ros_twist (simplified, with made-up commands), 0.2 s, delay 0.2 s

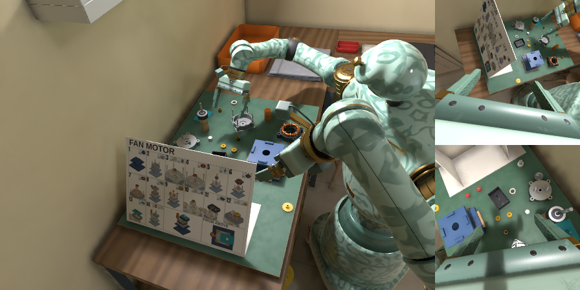R 531 -316 999, 38 38 -85, 70 -71 -1, 110. L 479 169 1240, 31 -51 -81, -85 -52 0, 110. Base. Camera 621 569 1728, -2 -70 -72, -98 14 -11

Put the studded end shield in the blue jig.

right_twist: {linear: {x: 0.000, y: -0.003, z: -0.007}, angular: {x: 0.00, y: 0.00, z: 0.00}}
right_gripper: {position: 0.110}
left_twist: {linear: {x: -0.001, y: 0.000, z: -0.002}, angular: {x: 0.00, y: 0.00, z: 0.00}}
left_gripper: {position: 0.110}
cmd_vel: {linear: {x: 0.000, y: 0.000}, angular: {z: 0.00}}
